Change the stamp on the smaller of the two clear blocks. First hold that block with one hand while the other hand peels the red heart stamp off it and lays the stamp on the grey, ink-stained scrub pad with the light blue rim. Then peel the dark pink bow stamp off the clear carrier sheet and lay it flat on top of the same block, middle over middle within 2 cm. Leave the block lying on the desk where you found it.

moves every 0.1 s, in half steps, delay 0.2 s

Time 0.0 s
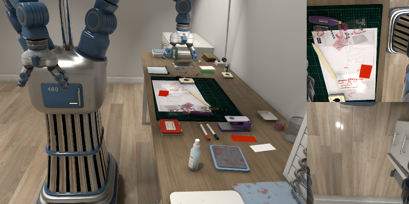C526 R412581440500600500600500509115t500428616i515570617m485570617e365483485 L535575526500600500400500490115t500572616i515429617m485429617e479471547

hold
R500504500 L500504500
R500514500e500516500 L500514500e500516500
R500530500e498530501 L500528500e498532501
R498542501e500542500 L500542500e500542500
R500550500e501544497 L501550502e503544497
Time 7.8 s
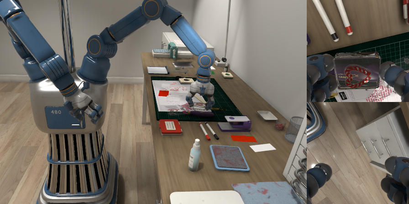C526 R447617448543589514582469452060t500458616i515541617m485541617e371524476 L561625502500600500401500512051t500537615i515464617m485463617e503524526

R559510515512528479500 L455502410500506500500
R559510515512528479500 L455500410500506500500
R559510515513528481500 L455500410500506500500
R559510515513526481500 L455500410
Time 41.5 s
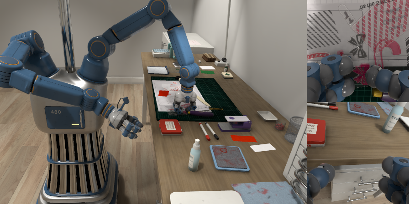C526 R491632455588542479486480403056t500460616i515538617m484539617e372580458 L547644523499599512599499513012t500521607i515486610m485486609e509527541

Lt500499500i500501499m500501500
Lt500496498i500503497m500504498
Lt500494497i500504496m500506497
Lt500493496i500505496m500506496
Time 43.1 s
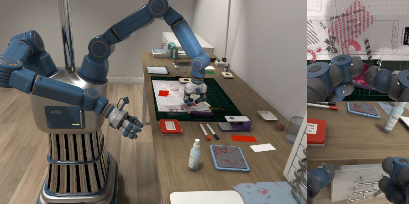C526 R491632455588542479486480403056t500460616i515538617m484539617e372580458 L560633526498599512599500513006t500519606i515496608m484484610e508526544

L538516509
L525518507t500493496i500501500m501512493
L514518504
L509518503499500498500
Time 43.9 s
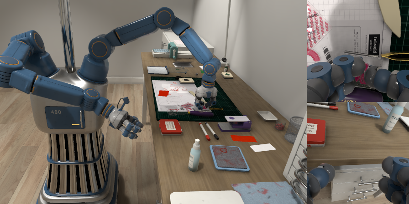C526 R491632455588542479486480403056t500460616i515538617m484539617e372580458 L573639529499599512599500513004t500519608i515499607m485485613e516538545

L501506502
hold
Lt500494496m500511493
L501504502t500498499m500504498
Lt500501500i500499501m500499499
L501502502m500497499
L501500502t500503500i500498502m500497498
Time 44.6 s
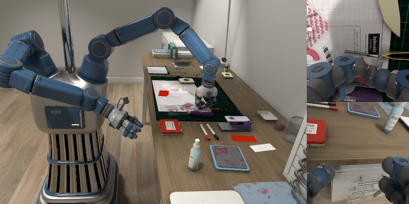C526 R491632455588542479486480403056t500460616i515538617m484539617e372580458 L573638529499599512599500513003t500519608i515500606m485486613e516538545

Lt500503500i500497502m500496499
L500496500t500506500i500493503m500493499
L500490500t500511500i500481501m500490499
L500482500i500478501m500490499
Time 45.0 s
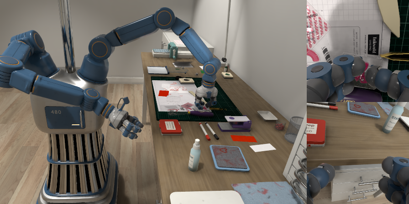C526 R491632455588542479486480403056t500460616i515538617m484539617e372580458 L573639529499599512599500513007t500521608i515498608m485484611e516538545

L498468501t500506500m500493499
L498454501t500501500i500488501
L493438504t500498499i500493500
L484430509i500496500
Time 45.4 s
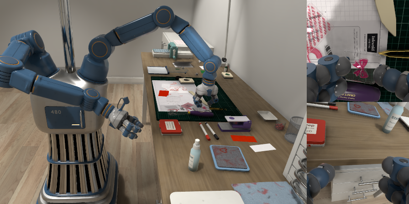C526 R491632455588542479486480403056t500460616i515538617m484539617e372580458 L573635529499599512599499513030t500530608i515481609m485475610e515536545

L468428519m500500499
L453432525t500499500
L448440527
L452448526
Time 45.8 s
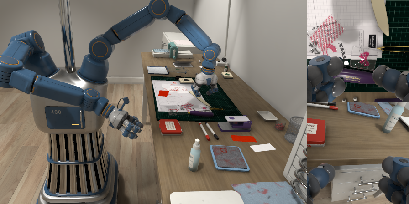C526 R491632455588542479486480403056t500460616i515538617m484539617e372580458 L569620531499599512599499513032t500529608i515474609m485473610e508525547

L463460522
L471472515
L484486509
hold
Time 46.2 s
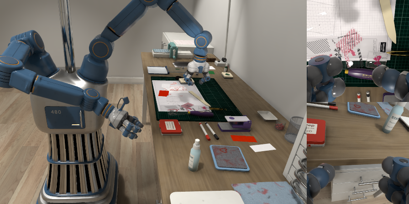C526 R491632455588542479486480403056t500460616i515538617m484539617e372580458 L559609537499599512599499513032t500528608i515474609m485473609e497513549

hold
hold
L500498500
hold
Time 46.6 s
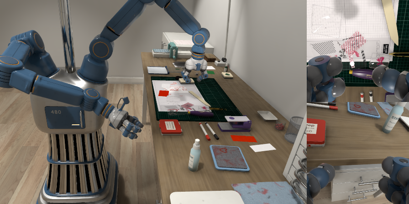C526 R491632455588542479486480403056t500460616i515538617m484539617e372580458 L557607538499599512599499513032t500528608i515474609m485473609e495512550

hold
hold
hold
hold
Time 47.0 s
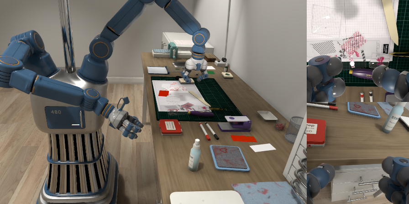C526 R491632455588542479486480403056t500460616i515538617m484539617e372580458 L557607538499599512599500513032t500528608i515474609m485473609e495512550

hold
hold
hold
hold
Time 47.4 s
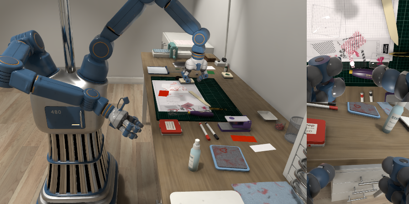C526 R491632455588542479486480403056t500460616i515538617m484539617e372580458 L557607538499599512599500513032t500528608i515474609m485473609e495512550

done
